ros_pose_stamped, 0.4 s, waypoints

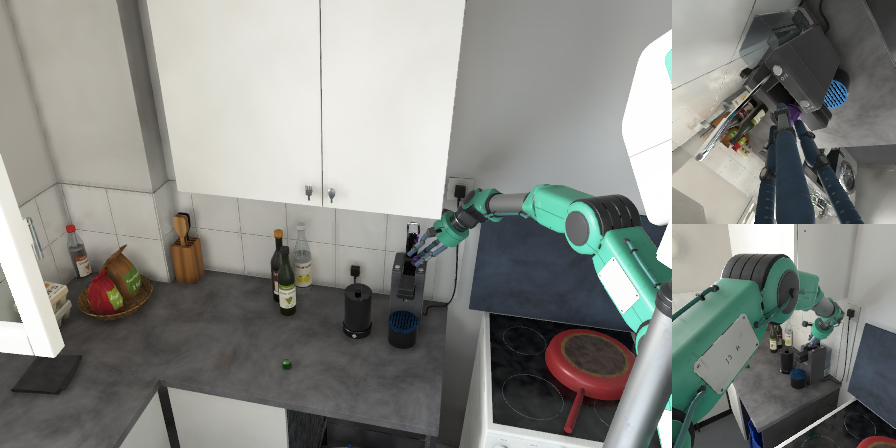R 876 576 300, 15 58 -80, 3 -81 -58, 32. Camera -631 511 1284, 84 19 -50, 22 -98 0
pose: {position: {x: 0.8763, y: 0.5756, z: 0.2998}, orientation: {x: -0.948, y: 0.008, z: -0.079, w: 0.307}}
gripper: {position: 0.0325}

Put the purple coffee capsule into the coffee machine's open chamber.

pose: {position: {x: 0.8860, y: 0.5925, z: 0.2922}, orientation: {x: -0.949, y: 0.004, z: -0.077, w: 0.307}}
gripper: {position: 0.0125}
